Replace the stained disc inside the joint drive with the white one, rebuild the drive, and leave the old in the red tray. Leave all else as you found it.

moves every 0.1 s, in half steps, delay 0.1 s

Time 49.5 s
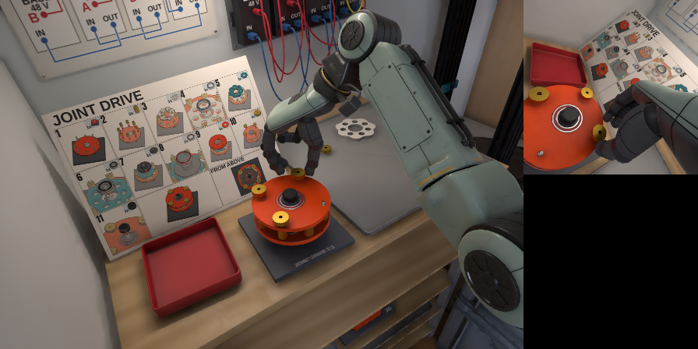C538 R501596381501600500406501533033t520529649i531580650m508581650r487548579e553571299

R539500465t500502499
R501496446t502499500
R482502433
R473502430t502498501i502487498
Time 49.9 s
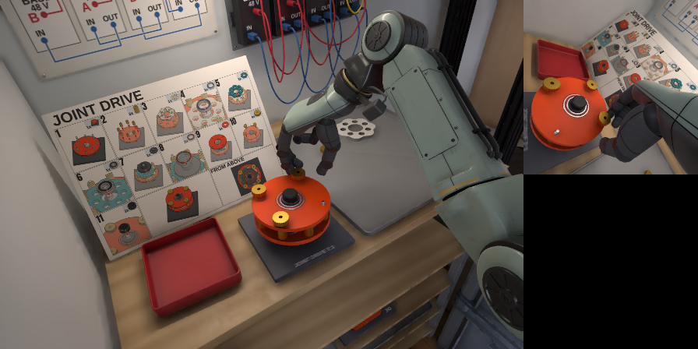C538 R506596375500600501406500534035t518533648i530593652m508581650r487548579e556573294

R454502466i500485497
R444504511i500496499m501488498
R466502539i500501500
R499502548i500503501m500499500
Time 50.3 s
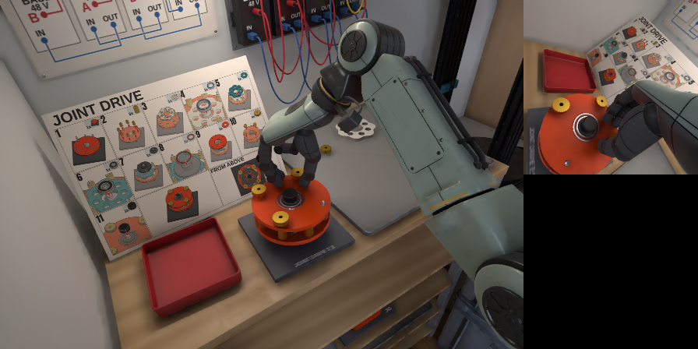C538 R497596371501600500406501533029t520531649i531578649m508580650r487548579e554573291

R513500551t496502499m500501500
R514500551
R506500540t488511498m500501500
Rt493512498
